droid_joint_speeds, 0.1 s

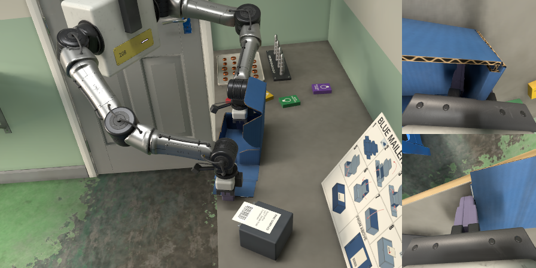R joints 62 22 -64 49 61 -83 -2, 671 -253 832, 1 -1 -100, -42 91 -1, 0. L joints 81 20 -111 88 83 -75 97, 509 88 844, -7 15 -99, -42 89 16, 17. Torso joints 359. Base. Camera 1242 -996 1776, -53 61 -59, 80 59 -11

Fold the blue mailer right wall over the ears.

[0.06, 0.04, -0.09, 0.08, 0.08, -0.03, 0.07, 1.00, -0.01, -0.01, 0.00, -0.02, -0.01, 0.01, 0.00, 0.84, 0.008, 0.000, 0.000, 0.00]
